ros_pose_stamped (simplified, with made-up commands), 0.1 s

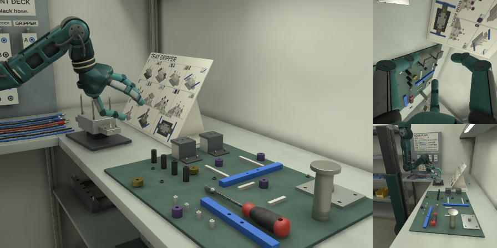R 387 -148 158, 71 -35 -61, 46 -42 78, 77, tips 0 -47 152, 40 23 152, -41 24 152. Base. Camera -260 -924 361, 72 64 -26, 66 -75 0
pose: {position: {x: 0.3872, y: -0.1476, z: 0.1576}, orientation: {x: 0.801, y: 0.406, z: 0.266, w: 0.350}}
gripper: {position: 0.0772}
thumb: {thumb_x: 0.0000, thumb_y: -0.0468, thumb_z: 0.1523}
index: {index_x: 0.0405, index_y: 0.0234, index_z: 0.1522}
middle: {middle_x: -0.0408, middle_y: 0.0236, middle_z: 0.1523}
base: {forward: 0.0000, left: 0.0000, turn_left: 0.000}

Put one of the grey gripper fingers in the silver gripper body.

pose: {position: {x: 0.3861, y: -0.1527, z: 0.1546}, orientation: {x: 0.765, y: 0.471, z: 0.231, w: 0.374}}
gripper: {position: 0.0774}
thumb: {thumb_x: 0.0000, thumb_y: -0.0471, thumb_z: 0.1524}
index: {index_x: 0.0409, index_y: 0.0234, index_z: 0.1523}
middle: {middle_x: -0.0406, middle_y: 0.0232, middle_z: 0.1522}
